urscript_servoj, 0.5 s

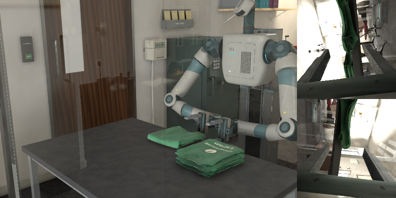R joints 30 28 -101 115 -69 -98 7, 492 -84 5, 100 0 8, -8 0 100, 88. L joints 29 26 -100 113 -70 -98 6, 492 67 4, 100 1 9, 9 0 -100, 88. Torso joints 667. Base. Camera 1861 1146 610, -64 -73 -23, -75 67 -2
servoj([0.5240, 0.4880, -1.7635, 2.0004, -1.2113, -1.7095, 0.1205]) # right
rq_move(80) # right
servoj([0.5080, 0.4451, -1.7462, 1.9709, -1.2207, -1.7110, 0.0966]) # left
rq_move(79) # left
set_torso([0.667])
set_base([0.000, 0.000, 0.0000])

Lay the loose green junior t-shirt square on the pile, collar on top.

servoj([0.5125, 0.4692, -1.7754, 1.8899, -1.3060, -1.7103, 0.1990]) # right
rq_move(79) # right
servoj([0.4996, 0.4312, -1.7609, 1.8648, -1.3142, -1.7073, 0.1802]) # left
